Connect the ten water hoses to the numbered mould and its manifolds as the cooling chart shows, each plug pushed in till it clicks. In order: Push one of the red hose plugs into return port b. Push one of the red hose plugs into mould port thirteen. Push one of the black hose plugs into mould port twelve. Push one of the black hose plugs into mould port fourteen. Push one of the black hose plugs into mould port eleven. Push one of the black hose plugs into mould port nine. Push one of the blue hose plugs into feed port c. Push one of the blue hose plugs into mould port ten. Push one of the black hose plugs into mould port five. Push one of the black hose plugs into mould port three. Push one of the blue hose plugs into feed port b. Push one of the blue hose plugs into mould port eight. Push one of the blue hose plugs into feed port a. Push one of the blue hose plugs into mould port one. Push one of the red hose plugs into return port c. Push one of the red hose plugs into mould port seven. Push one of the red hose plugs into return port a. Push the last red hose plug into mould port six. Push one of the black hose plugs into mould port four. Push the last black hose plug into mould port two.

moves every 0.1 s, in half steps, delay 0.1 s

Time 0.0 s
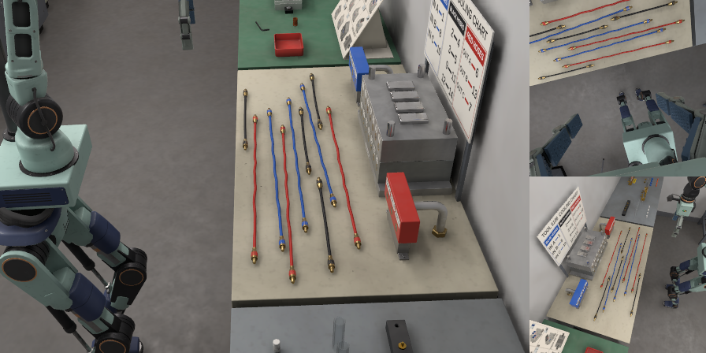C537 R446660609499600500505500400138e364603582

hold
B502502500
B507506499
B514512499
B521517498
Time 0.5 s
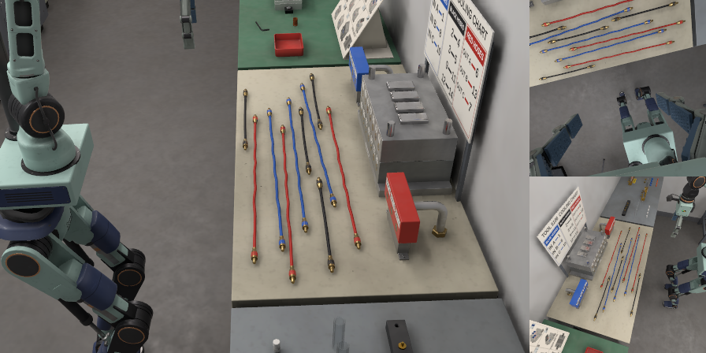C537 R449660611499600501505501400138e366603584

B527523498
B532527497
B536530497
B539533497
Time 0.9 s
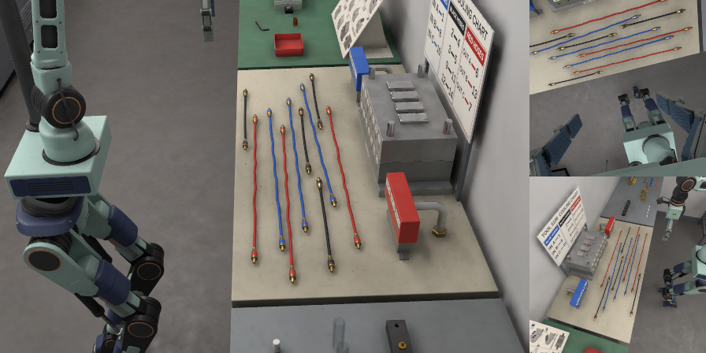C537 R460660621499600501504501400138e375603593

B540534496
B541534496
B540534496
B538533497
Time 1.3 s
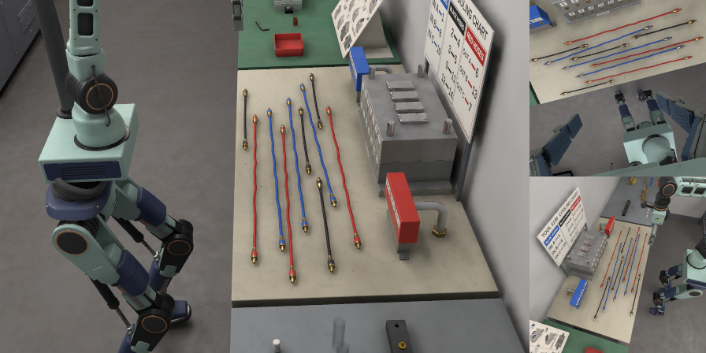C537 R480660637499600500503500400138e397603612

B535530497
B532527497
B527522498
B521518498
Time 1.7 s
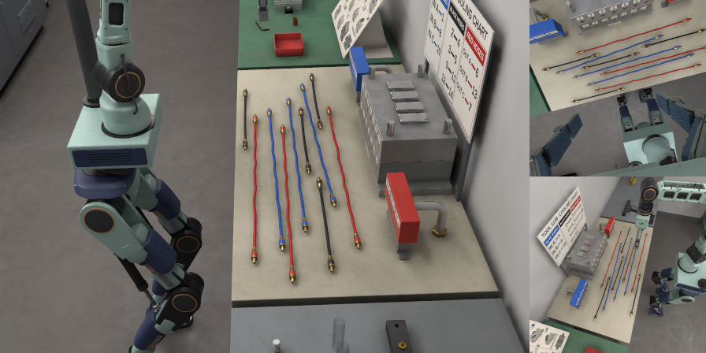C537 R493660648499600500502500400138e408603622

B514512499
B507506499
hold
hold
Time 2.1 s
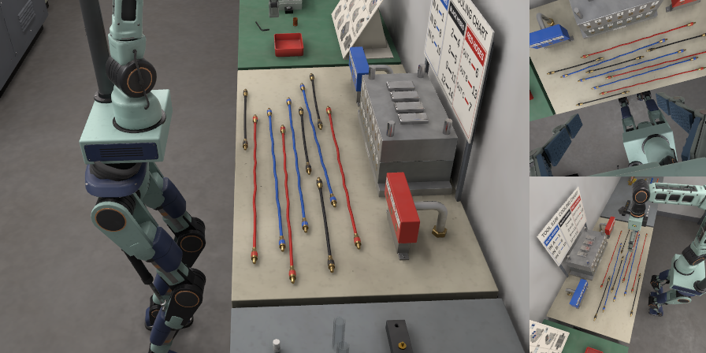C537 R498660652499600500502500400138e415603628

hold
hold
hold
R508512481500516500460
R517528459498534499460
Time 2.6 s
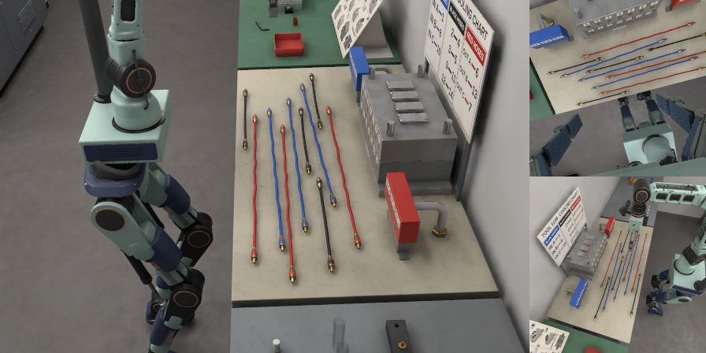C537 R498660652499600500502500400138e415603628

R529544434499538498460
R536556417501536498460
R539562407501536498460
R541564406499534498460
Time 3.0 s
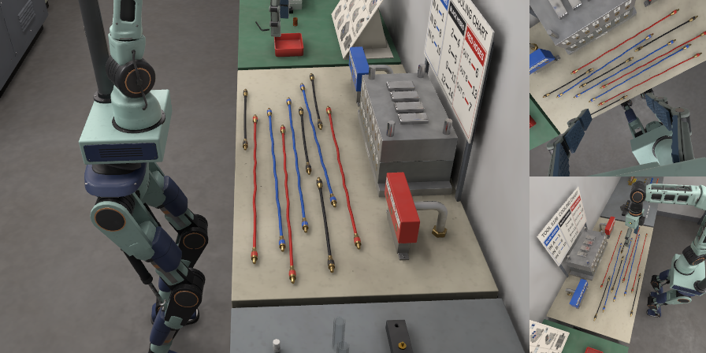C537 R504669639500600500475500403101e417603627

R541564406499534498460
R539562407499534498460
R541562406497534497467
R541562406497534497500
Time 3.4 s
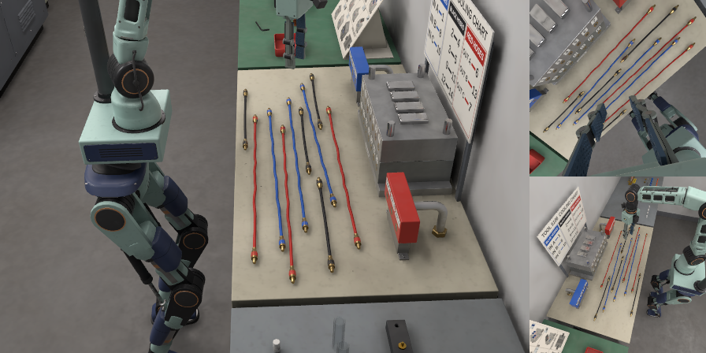C537 R515685616501600500447500415035e429606628

R541562408497534497500
R540562405497536497500
R541562408497534497500
R541562406497534497500
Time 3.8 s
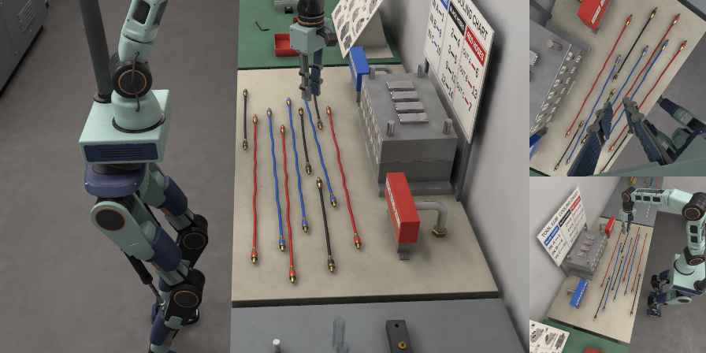C537 R524699595501600498427499432024e445613626

R541564406497534497500
R543562409497534497500e574552477
R543562407497534497500e574558470
R543562409497534497500e567562460
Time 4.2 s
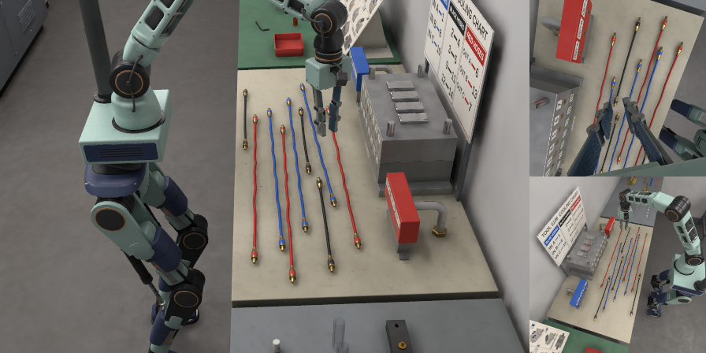C537 R533711577501600496413499451024e458621622

R541564406497536497500e563570452
R543564409497534497500e560576447
R542562410497534497500
R541558414497532497500
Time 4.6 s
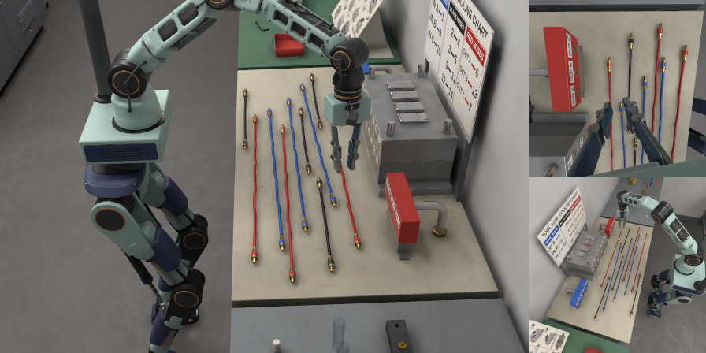C537 R542726557500600495403499476024e473637612

R534550429497526497500
R527538448499520498500
R515520473499510498500
R506506494
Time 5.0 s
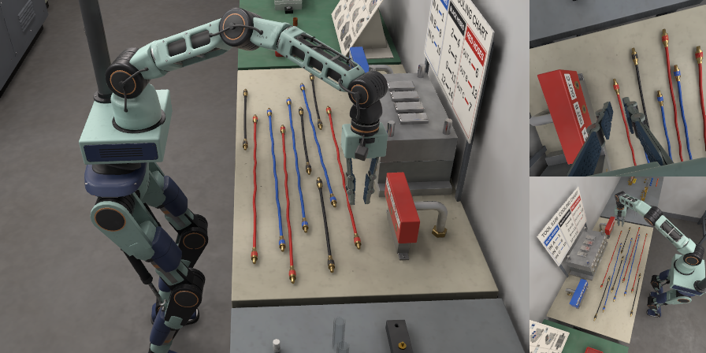C537 R549737540499600494400499498024e481656597

hold
hold
R498526506
R496554513499500498500
